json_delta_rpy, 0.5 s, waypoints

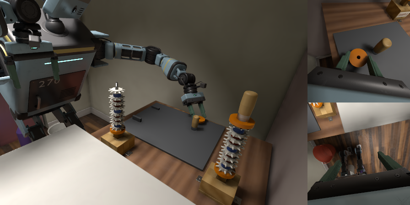R 291 -163 1007, 0 0 -100, 0 -100 0, 110. L 708 345 801, 61 -37 -70, -52 -86 0, 51. Base. Camera 903 -399 1208, -48 76 -43, 83 56 7

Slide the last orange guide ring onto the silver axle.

{"right": {"position": {"x": -0.2, "y": -0.1, "z": 0.1}}, "left": {"position": {"x": -59.4, "y": -120.6, "z": 122.3}, "rotation": {"roll": 0.1, "pitch": 0.3, "yaw": -9.4}, "grip": 0.37}}
